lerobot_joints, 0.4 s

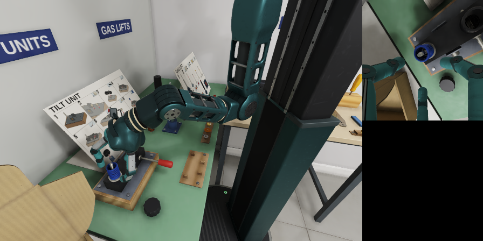R joints -25 -12 126 -25 -57 -154, 431 99 159, 38 2 -93, -93 -3 -38, 67, tips 0 -42 153, 36 21 152, -36 21 152. Torso joints 758. Base. Camera 281 431 529, -8 -82 -57, -99 10 -1
{"j1.pos": -25.2, "j2.pos": -11.6, "j3.pos": 125.8, "j4.pos": -24.6, "j5.pos": -56.6, "j6.pos": -154.3, "grip.pos": 45, "thumb_x.pos": 0.0, "thumb_y.pos": -42.3, "thumb_z.pos": 152.6, "index_x.pos": 36.1, "index_y.pos": 20.8, "index_z.pos": 152.2, "middle_x.pos": -36.0, "middle_y.pos": 20.8, "middle_z.pos": 152.2, "t1.pos": 757.9, "forward.pos": 0.0, "left.pos": 0.0, "turn_left.pos": 0.0}

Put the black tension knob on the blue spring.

{"j1.pos": -33.7, "j2.pos": -15.6, "j3.pos": 118.8, "j4.pos": -21.1, "j5.pos": -54.2, "j6.pos": -152.6, "grip.pos": 46, "thumb_x.pos": 0.0, "thumb_y.pos": -42.6, "thumb_z.pos": 152.6, "index_x.pos": 36.6, "index_y.pos": 21.2, "index_z.pos": 152.1, "middle_x.pos": -36.5, "middle_y.pos": 21.2, "middle_z.pos": 152.1, "t1.pos": 757.9, "forward.pos": 0.1, "left.pos": 0.0, "turn_left.pos": 0.0}
